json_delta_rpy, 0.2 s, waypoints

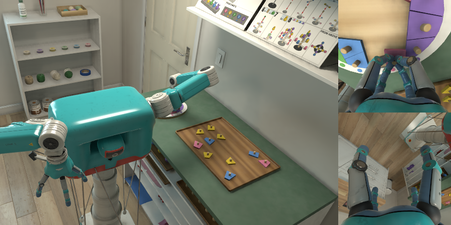R 341 -245 323, 0 0 -100, 0 100 0, 126, tips 0 -73 123, 72 0 123, 0 72 123, -72 0 123. L -267 547 39, -1 0 -100, -38 93 1, 6, tips 0 9 123, 10 0 123, 0 -11 123, -10 0 122. Base. Camera 1044 -318 1094, -69 44 -57, 48 87 9

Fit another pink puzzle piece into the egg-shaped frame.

{"right": {"position": {"x": -0.1, "y": 0.0, "z": 0.0}, "index": {"index_x": -0.1, "index_y": 0.0, "index_z": 0.0}, "middle": {"middle_x": 0.0, "middle_y": -0.1, "middle_z": 0.0}, "ring": {"ring_x": 0.1, "ring_y": 0.0, "ring_z": 0.0}}, "left": {"position": {"x": 0.9, "y": 1.3, "z": -1.6}, "grip": 0.00, "thumb": {"thumb_x": 0.0, "thumb_y": -12.8, "thumb_z": -7.5}, "index": {"index_x": -18.1, "index_y": 0.0, "index_z": -11.1}, "middle": {"middle_x": 0.0, "middle_y": 19.7, "middle_z": -11.7}, "ring": {"ring_x": 16.8, "ring_y": 0.0, "ring_z": -10.8}}, "base": {"forward": 0.0, "left": 0.1, "turn_left": 0.0}}
